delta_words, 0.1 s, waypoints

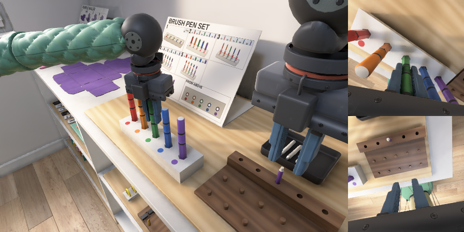R 144 225 211, 0 100 0, 65 0 -76, 24. L -75 320 467, 0 100 0, 88 0 -48, 17. Camera 435, -4 56 83, 100 6 0

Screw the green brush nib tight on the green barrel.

R up 1 near 1 tipaway 0 L down 1 cw 27 close 5
